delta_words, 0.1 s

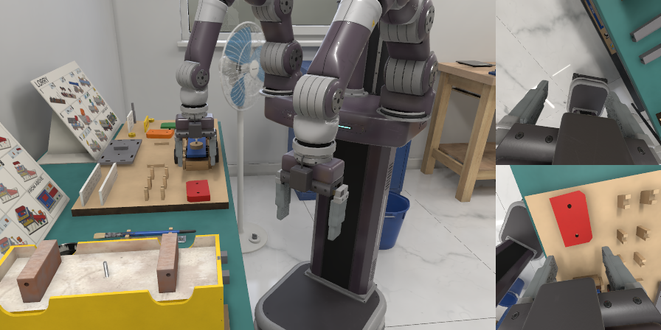R -133 389 930, -1 100 1, -99 0 -13, 74. L 110 359 582, 0 100 0, -79 0 62, 94. Base. Camera 483, 0 40 92, 100 -1 0

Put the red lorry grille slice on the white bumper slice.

R right 5 down 24 near 38 tipnear 1 ccw 2 L right 0 B500500500
